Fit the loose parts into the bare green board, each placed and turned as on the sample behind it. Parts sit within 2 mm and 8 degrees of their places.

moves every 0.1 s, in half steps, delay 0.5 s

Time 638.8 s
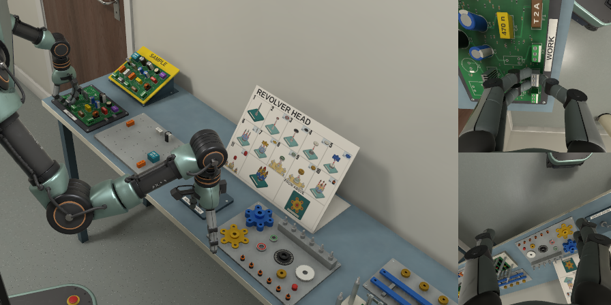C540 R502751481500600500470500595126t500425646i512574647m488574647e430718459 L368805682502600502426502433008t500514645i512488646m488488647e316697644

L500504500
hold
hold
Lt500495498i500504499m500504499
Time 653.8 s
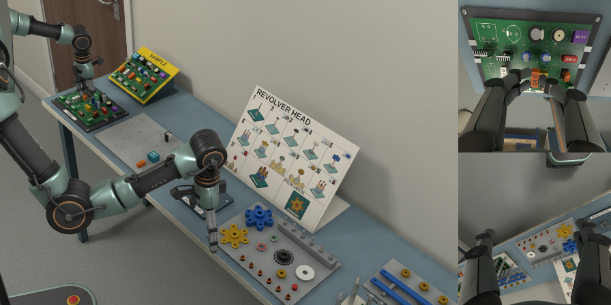C540 R502751481500600500470500595126t500425646i512574647m488574647e430718459 L383797682499600502568502427008t500514646i512488647m488488646e323700645

hold
hold
hold
hold
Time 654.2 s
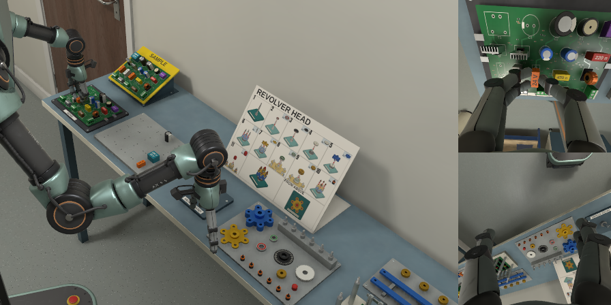C540 R502751481500600500470500595126t500425646i512574647m488574647e430718459 L379802684499600502568502427008t500514646i512488647m488488646e324703644

L501496496
hold
hold
hold
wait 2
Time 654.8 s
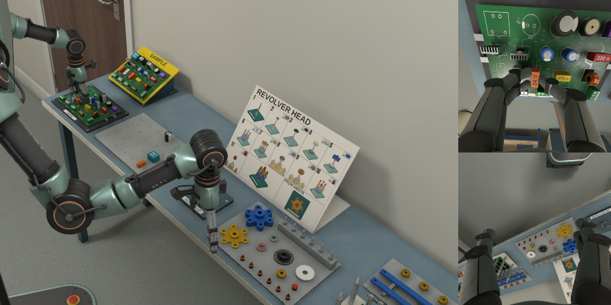C540 R502751481500600500470500595126t500425646i512574647m488574647e430718459 L379803684499600502568502427008t500514646i512488647m488488646e324703643

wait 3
L498504499500496500500
L498512499500494500500
L500512500
L500506500
L497500500
L494500498
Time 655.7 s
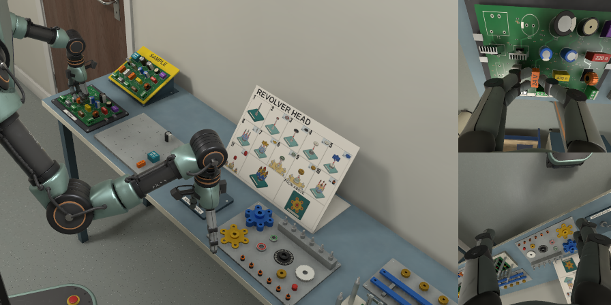C540 R502751481500600500470500595126t500425646i512574647m488574647e430718459 L379802683498600502568502427008t500514646i512488647m488488646e324703644

L495500496
L496500495
L501498496
L502500497
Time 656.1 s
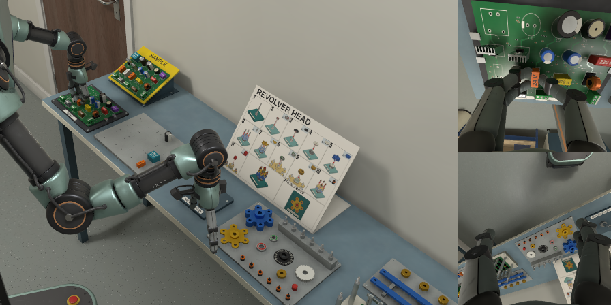C540 R502751481500600500470500595126t500425646i512574647m488574647e430718459 L380805684498600502570502429008t500514646i512488647m488488646e325705642

L501502498
L497502500
hold
hold
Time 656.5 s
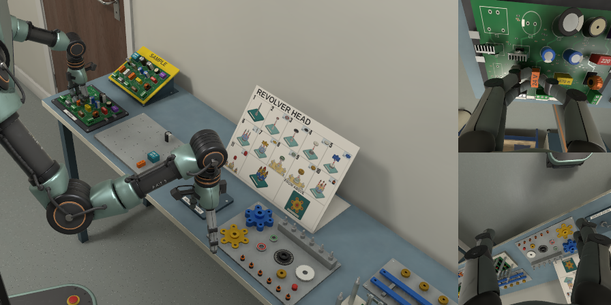C540 R502751481500600500470500595126t500425646i512574647m488574647e430718459 L379805683498600502570502429008t500514646i512488647m488488646e325705642

hold
Lt500495498i500504499m500503499
Lt500499500i500501500m500501500
Lt500502500i500498500m500498500
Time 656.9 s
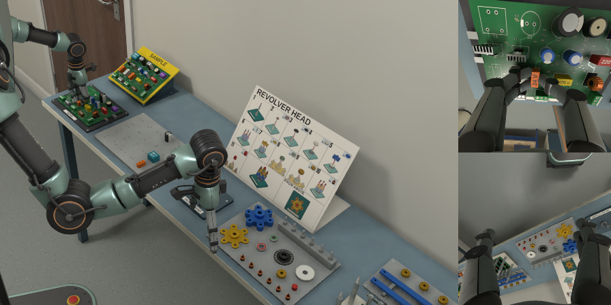C540 R502751481500600500470500595126t500425646i512574647m488574647e430718459 L379806683498600502570502429008t500514646i512488647m488488646e326706642

Lt500503500i500497500m500497500
L498500499t500503500i500496500m500496500
Lt500503500i500496500m500496500
Lt500501500i500496500m500496500
Li500496500m500496500
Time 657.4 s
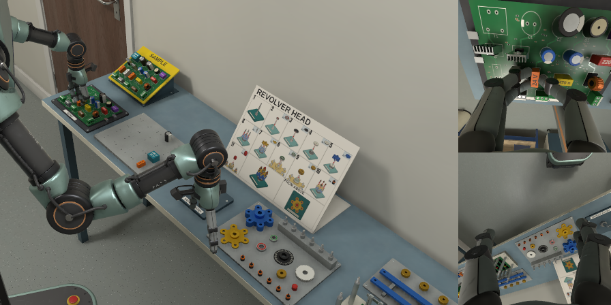C540 R502751481500600500470500595126t500425646i512574647m488574647e430718459 L379806683498600502570502429010t500515646i512488647m488487647e326706642

hold
Li500496501m500496501
hold
L498500499
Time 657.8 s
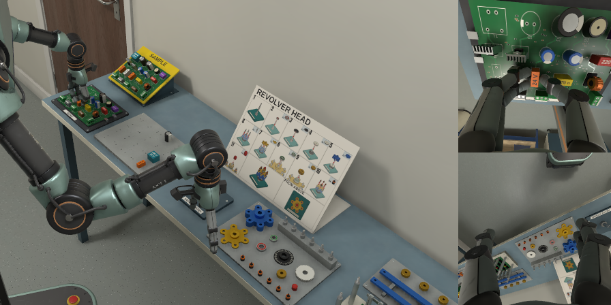C540 R502751481500600500470500595126t500425646i512574647m488574647e430718459 L380806683498600502570502429015t500518646i512486647m488485646e326706642

L498496499i500497501
L498490499
L501474496t500505499i500493500m500494500
L506456492i500495500m500496500
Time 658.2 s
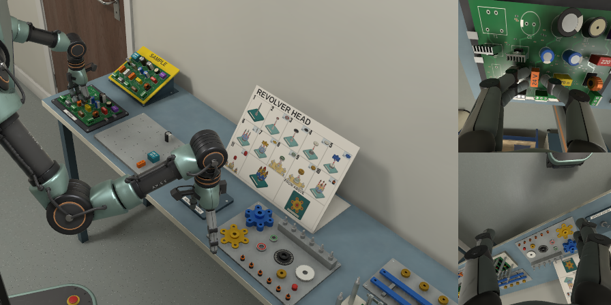C540 R502751480500600500470500595126t500425646i512574647m488574647e430718459 L380806683498600502570503429017t500518646i512484646m488484646e326706642

L521454478t500508500i500494500m500495500
L541468458t500507500i500495500m500495500
L562484436t500507500i500494499m500494500
L579494419t500505500m500495500
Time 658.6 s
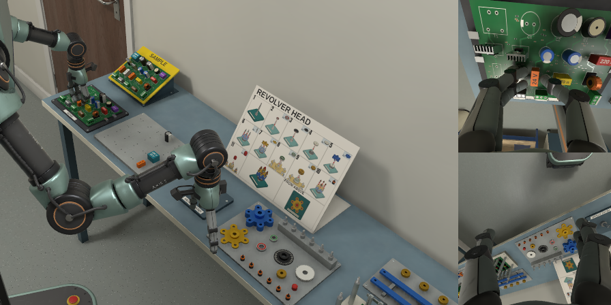C540 R502751481500600500470500595126t500425646i512574647m488574647e430718459 L380804683498600502570502429020t500518646i512481647m488481647e324704643

L592498409i500497500
L593498407502502501500
L595496406
L593498405
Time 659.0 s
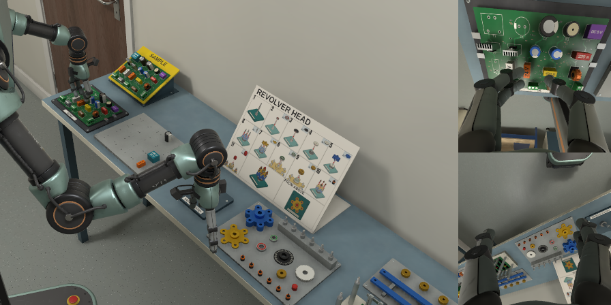C540 R502751481500600500470500595126t500425646i512574647m488574647e430718459 L384797679498600502570502429033t500526645i512475647m488475647e323702644

L595498406
L593498407
L595498406500502500500
L591500408
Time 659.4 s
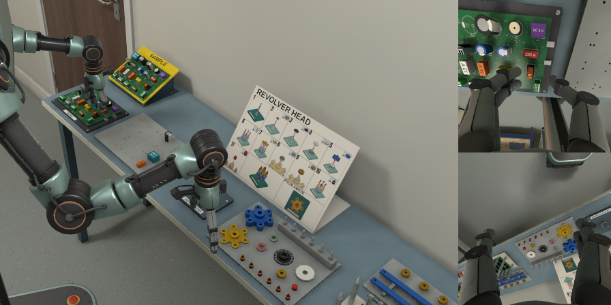C540 R502751481500600500470500595126t500425646i512574647m488574647e430718459 L402797662498600502570503428042t500530645i512471647m488471647e332715633

L593498405
L593498407
L588498411
L581498418502502501500
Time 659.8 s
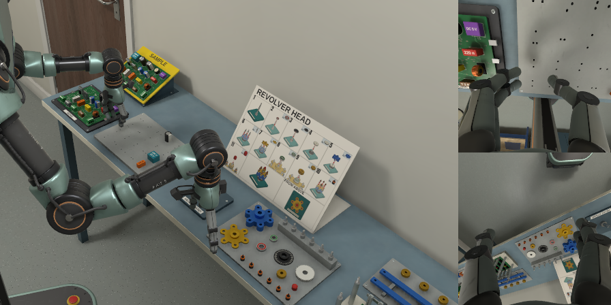C540 R502751481500600500470500595126t500425646i512574647m488574647e430718459 L422797642498600502570503428043t500530645i512470647m488471647e348727614

L561502438
L541508458
L519514481
L505512494
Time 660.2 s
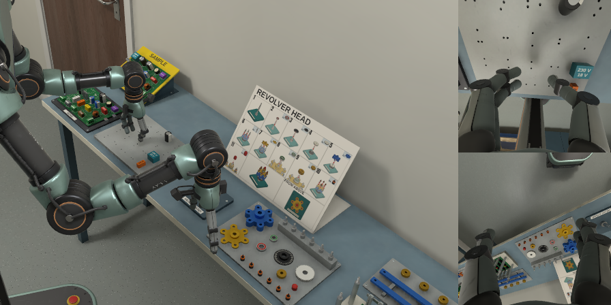C540 R502751480500600500470500595126t500425646i512574647m488574647e430718459 L441797623497600502569504428043t500530645i512470647m488471647e367730597

L497506500
hold
hold
hold
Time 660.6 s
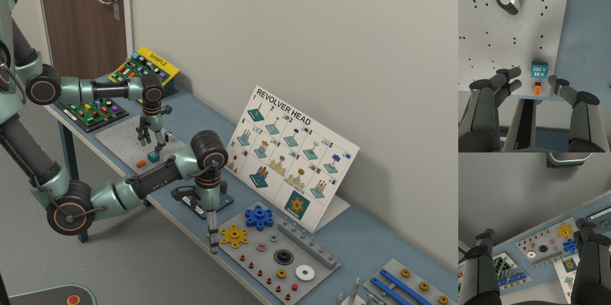C540 R502751480500600500470500595126t500425646i512574647m488574647e430718459 L455798610496600503568505427043t500530645i512470647m488471647e380726588

hold
hold
L498500503
hold
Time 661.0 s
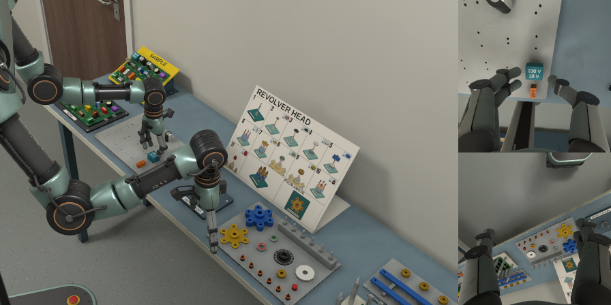C540 R502751480500600500470500595126t500425646i512574647m488574647e430718459 L456799609497600503568504427043t500530645i512470647m488471647e382726587

hold
L497498500
hold
hold
L497508500
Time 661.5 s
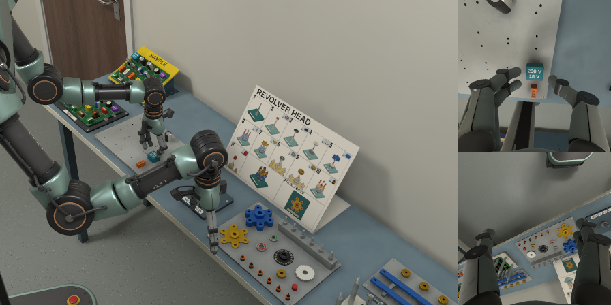C540 R502751480500600500470500595126t500425646i512574647m488574647e430718459 L456800609497600503568505427043t500530645i512470647m488471647e382726588

L497518500
L497524500
L497524500t500496500i500505500m500504500
L497518500t500495500m500505500
L499510502500500497500t500495500i500505500m500505500
Lt500495500i500505500m500505500
Lt500495500i500505500m500505500
